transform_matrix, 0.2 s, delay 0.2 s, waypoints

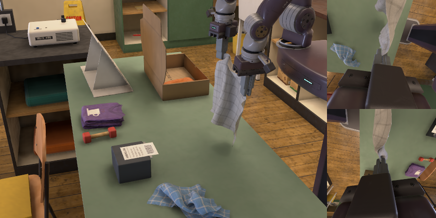R 391 -123 321, 3 0 -100, 91 40 2, 2. L 379 70 264, 0 -14 -99, -100 0 0, 5. Base. Camera 924 1137 815, -22 -86 -47, -97 25 -1
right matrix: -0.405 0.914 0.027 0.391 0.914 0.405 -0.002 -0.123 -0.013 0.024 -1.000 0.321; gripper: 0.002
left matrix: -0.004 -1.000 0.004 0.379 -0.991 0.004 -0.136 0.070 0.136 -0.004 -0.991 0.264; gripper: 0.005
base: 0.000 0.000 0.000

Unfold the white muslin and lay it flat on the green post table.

right matrix: -0.192 0.981 0.008 0.369 0.981 0.192 -0.005 -0.132 -0.006 0.007 -1.000 0.315; gripper: 0.003
left matrix: -0.003 -1.000 -0.001 0.363 -1.000 0.003 0.020 0.076 -0.020 0.001 -1.000 0.289; gripper: 0.004
